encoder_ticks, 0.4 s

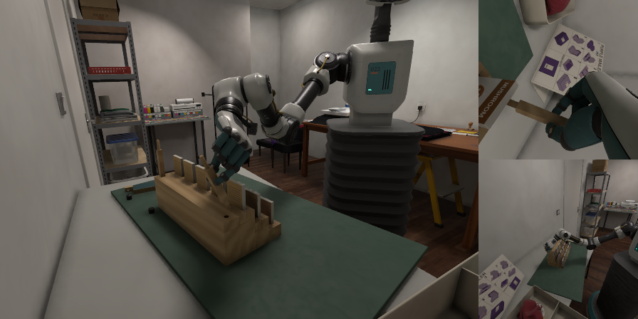R joints 43 26 79 38 -70 -74, 669 -418 215, 56 -40 -72, 58 81 0, 3, tips 16 34 124, 16 59 125, 6 45 63, -10 43 57, -22 42 51. Torso joints 395. Base. Camera 1102 -246 387, -92 -26 -29, -26 96 -4
2543,2347,2952,2478,1251,1210,3,16,34,124,16,59,125,6,45,63,-10,43,57,-22,42,51,395,0,0,2048

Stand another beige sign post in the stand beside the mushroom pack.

2534,2348,2947,2476,1266,1202,0,17,41,122,17,52,123,6,45,64,-10,43,56,-21,42,51,395,0,0,2048
